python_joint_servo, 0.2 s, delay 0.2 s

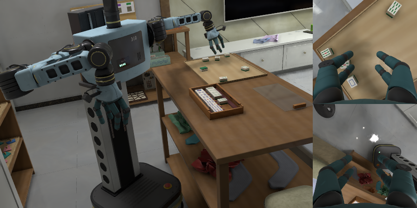R joints 93 83 -78 124 -81 102 41, 372 -329 189, 1 0 -100, -100 -1 -1, 56, tips 19 -36 131, 19 36 131, -19 36 131, -19 -36 131. L joints 99 138 -92 84 90 -74 52, 103 747 107, 29 20 -94, 32 -94 -10, 51, tips 18 34 131, 19 -33 131, -19 -33 131, -19 33 131. Torso joints 605. Base. Camera 1112 -862 648, -64 64 -42, 74 67 -11
right.servo_j([1.616, 1.452, -1.357, 2.158, -1.422, 1.775, 0.708])
right.gripper.move(0.056)
right.move_thumb(0.019, -0.036, 0.131)
right.move_index(0.019, 0.036, 0.131)
right.move_middle(-0.019, 0.036, 0.131)
right.move_ring(-0.019, -0.036, 0.131)
left.servo_j([1.728, 2.414, -1.613, 1.459, 1.575, -1.286, 0.905])
left.gripper.move(0.051)
left.move_thumb(0.018, 0.034, 0.131)
left.move_index(0.019, -0.033, 0.131)
left.move_middle(-0.019, -0.033, 0.131)
left.move_ring(-0.019, 0.033, 0.131)
torso.move(0.605)
base.move(0.000, 0.000, 0.000)

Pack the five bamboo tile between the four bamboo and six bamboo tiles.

right.servo_j([1.615, 1.453, -1.358, 2.159, -1.424, 1.774, 0.708])
right.move_index(0.019, 0.035, 0.131)
left.servo_j([1.940, 2.144, -1.740, 0.698, 1.697, -1.269, 0.540])
left.move_middle(-0.019, -0.034, 0.131)
left.move_ring(-0.019, 0.033, 0.130)
